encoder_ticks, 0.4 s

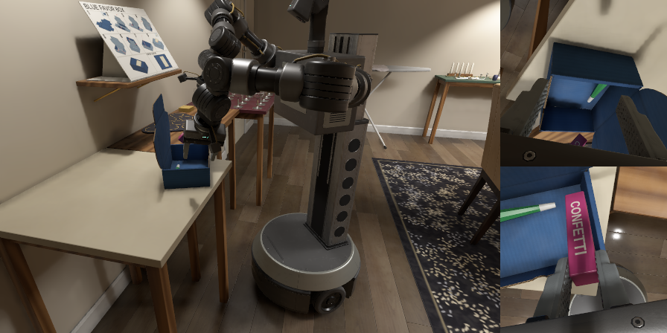R joints 128 -10 -117 93 -71 26 19, 511 -14 941, 22 -21 -95, -23 -96 16, 25. L joints 103 46 -97 100 -62 21 51, 562 219 899, 10 -49 -86, 97 -13 19, 70. Torso joints 591. Base. Camera 709 1022 1242, -33 -84 -43, -93 36 1
3506,1938,722,3108,1244,2340,2266,25,3221,2576,946,3189,1343,2282,2625,70,591,0,0,2048

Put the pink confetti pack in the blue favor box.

3468,1937,699,3097,1258,2305,2262,21,3220,2574,946,3186,1343,2283,2624,70,590,0,0,2048
